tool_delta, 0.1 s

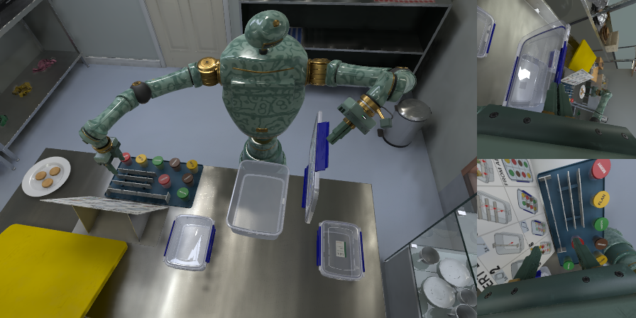R -571 935 647, 1 100 -1, 16 1 99, 61. L 243 677 535, -69 63 -35, -71 -70 13, 2. Base. Camera 1204, -5 82 57, 100 7 0

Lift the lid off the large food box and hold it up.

R501500500499501500500 L501497498500500500499 B500500500
